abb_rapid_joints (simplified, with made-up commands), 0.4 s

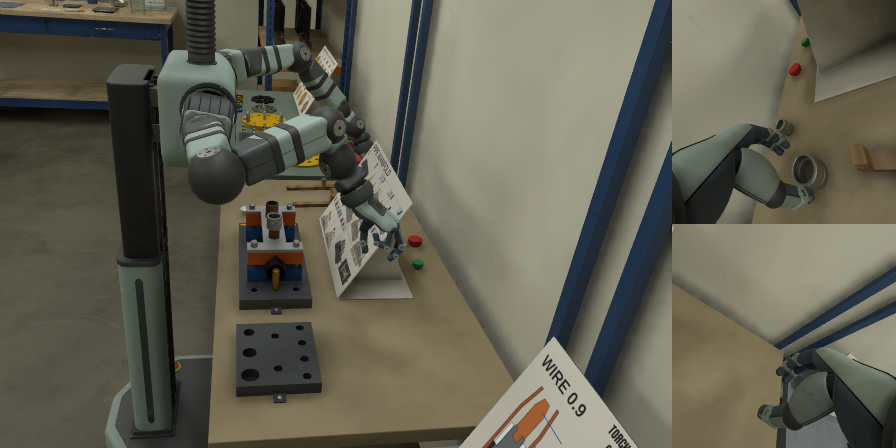R joints 170 90 26 126 84 23 -32, 408 -429 250, 0 0 -100, 90 -43 0, 40, tips 13 13 105, 20 66 106, 6 65 105, -9 34 55. L joints 101 38 18 70 -13 -22 -76, 573 309 58, 0 0 -100, -70 71 0, 54, tips 13 -6 105, 20 -73 105, 6 -73 105, -8 -34 55. Torso joints 820. Base. Camera 131 -1363 808, 17 87 -46, 98 -15 8
T_ROB_R: MoveAbsJ [170.2,90.0,26.0,125.7,84.4,22.7,-32.0], v10, fine, tool0;
T_ROB_R: g_MoveTo 40.3;
T_ROB_R: Set_thumb [12.8,12.9,104.7];
T_ROB_R: Set_index [20.3,66.3,105.7];
T_ROB_R: Set_middle [5.8,65.2,104.9];
T_ROB_R: Set_ring [-8.8,34.0,55.3];
T_ROB_L: MoveAbsJ [100.5,38.1,18.1,70.4,-13.4,-22.0,-75.8], v10, fine, tool0;
T_ROB_L: g_MoveTo 54.4;
T_ROB_L: Set_thumb [12.8,-6.1,104.8];
T_ROB_L: Set_index [19.8,-73.0,105.4];
T_ROB_L: Set_middle [5.5,-73.2,104.9];
T_ROB_L: Set_ring [-8.3,-33.7,55.0];
Set_torso [820.2];
Set_base [0.0,0.0,0.0];

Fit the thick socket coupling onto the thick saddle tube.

T_ROB_R: MoveAbsJ [170.2,89.9,25.9,125.7,84.3,22.7,-32.0], v10, fine, tool0;
T_ROB_R: Set_thumb [12.8,12.5,104.7];
T_ROB_R: Set_index [20.3,66.0,105.7];
T_ROB_R: Set_middle [5.8,64.8,104.9];
T_ROB_R: Set_ring [-8.8,34.1,54.8];
T_ROB_L: MoveAbsJ [99.2,37.7,18.5,69.5,-13.9,-21.8,-75.7], v20, fine, tool0;
T_ROB_L: g_MoveTo 54.3;
T_ROB_L: Set_thumb [12.9,-5.9,104.8];
T_ROB_L: Set_index [19.8,-72.9,105.3];
T_ROB_L: Set_middle [5.5,-73.4,104.9];
T_ROB_L: Set_ring [-8.3,-33.8,54.5];
Set_base [-0.2,0.0,0.0];
